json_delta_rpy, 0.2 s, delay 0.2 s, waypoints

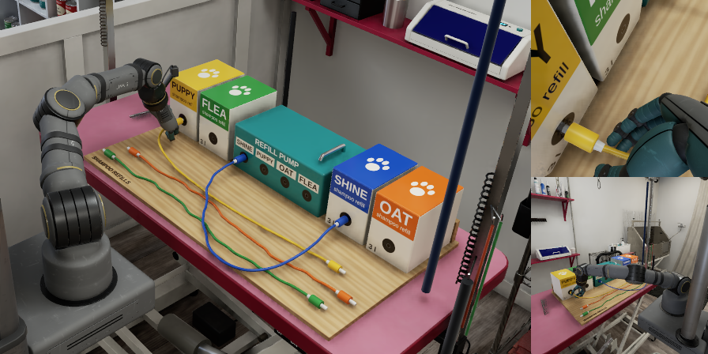R 569 341 894, 44 60 -67, -2 -74 -67, 20, tips 13 22 104, 18 54 105, 3 56 105. Base. Camera -536 -992 1889, 63 55 -55, 69 -72 7

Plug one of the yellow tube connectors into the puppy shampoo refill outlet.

{"arm": {"position": {"x": 0.5, "y": -0.5, "z": -0.4}, "rotation": {"roll": -0.1, "pitch": 0.6, "yaw": 0.2}, "grip": 0.17, "thumb": {"thumb_x": 0.0, "thumb_y": 4.0, "thumb_z": 1.0}, "index": {"index_x": 0.0, "index_y": -3.0, "index_z": 1.0}, "middle": {"middle_x": 0.0, "middle_y": -5.0, "middle_z": 0.0}}, "base": {"forward": -0.6, "left": 0.1, "turn_left": 0.0}}
